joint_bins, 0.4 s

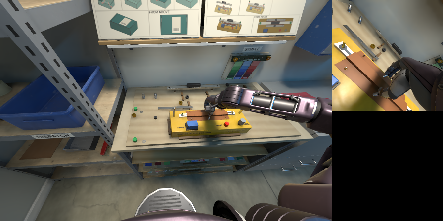R joints 99 67 -111 119 52 -59 62, 491 -251 110, 0 -6 -100, 100 4 -1, 35, tips 12 15 104, 18 61 105, 4 65 106, -10 62 103, -23 63 92. Torso joints 685. Base. Camera 129 -9 544, 66 -4 -75, -7 -100 0

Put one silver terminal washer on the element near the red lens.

134 129 133 130 138 122 122 83 130 139 127 128 126 128 128 125 128 128 128 128 128 128 128 128 128 128 128
